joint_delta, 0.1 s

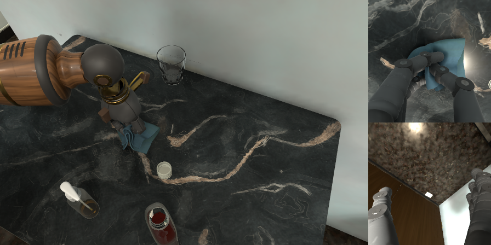R joints 56 0 16 0 -72 -90, 698 -237 -21, 0 0 -100, 0 100 0, 126, tips 0 -75 145, 23 74 147, 0 74 147, -23 74 147. L joints -11 47 105 42 -87 131, 411 471 23, 7 6 -100, 50 -86 -2, 1, tips 0 7 144, 23 12 139, 0 -12 149, -23 -2 143. Torso joints 732. Camera 418 77 582, 18 53 -83, 94 -34 -1

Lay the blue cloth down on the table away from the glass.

R512500476499512500500 L553446470461464468499t500476484i500501500m500525489r500505497
